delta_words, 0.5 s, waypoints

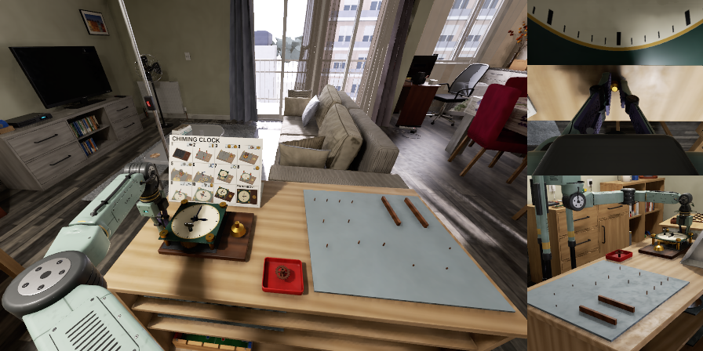R -388 583 516, 0 100 0, -10 0 -100, 13. Base. Camera 601, 0 56 83, 100 0 0

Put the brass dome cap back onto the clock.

R right 3 up 85 tipaway 0 close 4 B500500500
